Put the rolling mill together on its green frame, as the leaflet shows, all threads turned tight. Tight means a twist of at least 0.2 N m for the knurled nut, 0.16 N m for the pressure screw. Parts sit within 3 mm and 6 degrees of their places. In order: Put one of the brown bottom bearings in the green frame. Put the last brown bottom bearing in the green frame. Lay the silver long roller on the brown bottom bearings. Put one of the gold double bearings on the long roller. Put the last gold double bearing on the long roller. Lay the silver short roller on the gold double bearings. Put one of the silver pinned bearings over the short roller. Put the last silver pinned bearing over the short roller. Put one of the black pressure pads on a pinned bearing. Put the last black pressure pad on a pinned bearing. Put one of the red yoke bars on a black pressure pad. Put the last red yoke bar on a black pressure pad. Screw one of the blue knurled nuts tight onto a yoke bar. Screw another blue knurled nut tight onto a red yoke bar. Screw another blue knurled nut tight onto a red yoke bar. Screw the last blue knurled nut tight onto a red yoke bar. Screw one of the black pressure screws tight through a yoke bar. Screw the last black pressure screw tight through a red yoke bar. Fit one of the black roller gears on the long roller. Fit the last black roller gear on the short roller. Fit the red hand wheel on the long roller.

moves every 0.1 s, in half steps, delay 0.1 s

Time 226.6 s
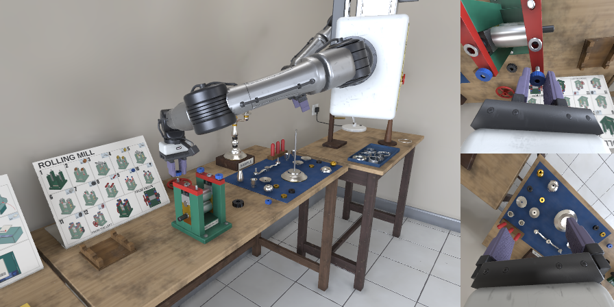C519 R586578644537593505514500401094e629483658 L454603501500600500416500445026e489535431

L500518500
L500510500
hold
hold
L499502502500542500500
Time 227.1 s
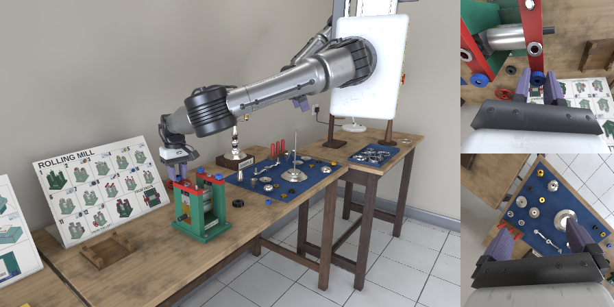C519 R586578643537593505514500401094e629483658 L454607501500600500416500445026e489537431

L499502502500586500500
L500502500502602501500
L500502500502604501500e498490499
L500502500500604500500
L499502502500604500500
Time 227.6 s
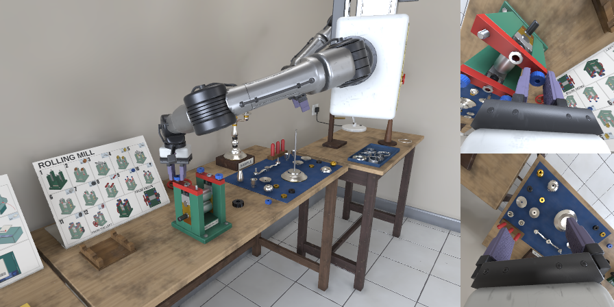C519 R586578643537593505514500401094e629483658 L454607501500600500402500522026e489535431

L499502502500604500500
L500502500500606500500
L500502500500604500500e498492501
L500502500500604500500
L500502500500604500500
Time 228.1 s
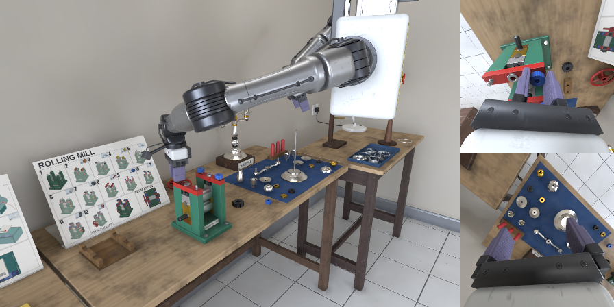C519 R586578644537593505514500401094e629483658 L454607501500600500464500593026e489534432

L500502500500602500500e497490503
L500502500500604500500
L499502502500604500500
L499502502502604501500
L499502502502596501500
